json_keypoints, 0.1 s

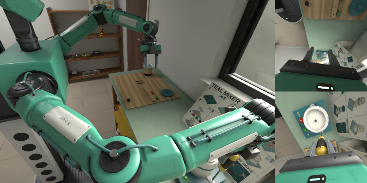R 665 -601 196, 1 3 -100, 99 -14 0, 32. L 620 -68 312, -5 -36 -93, 99 -15 1, 50. Base. Camera 275 -729 647, 30 76 -57, 94 -35 3
{"right": {"points": [664.7, -605.6, 316.2, 639.6, -597.8, 196.2, 691.4, -605.1, 196.3]}, "left": {"points": [625.7, -24.2, 423.8, 654.8, -73.0, 312.5, 585.3, -62.7, 311.9]}, "base": [0.0, 0.0, 0.000]}

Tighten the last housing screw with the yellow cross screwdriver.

{"right": {"points": [663.0, -605.6, 313.8, 657.5, -596.6, 193.8, 674.2, -607.6, 193.9]}, "left": {"points": [625.3, -24.5, 422.7, 654.3, -73.2, 311.2, 584.8, -62.8, 310.8]}, "base": [0.1, 0.0, 0.000]}
